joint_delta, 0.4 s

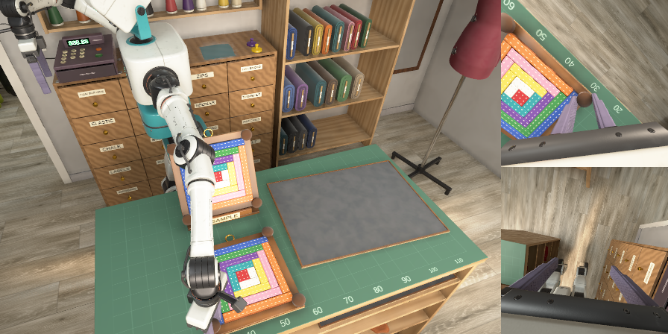R joints 125 30 -99 95 -59 96 -116, 424 -116 343, 0 0 -100, 0 -100 0, 128. L joints 91 94 -130 26 -54 74 -114, 116 834 56, 0 -1 -100, 66 75 0, 37. Torso joints 394. Base. Camera 163 1206 939, -28 -68 -68, -92 39 0

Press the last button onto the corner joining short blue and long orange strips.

R500500500499500500500500 L445462386464677477461464 B500500500
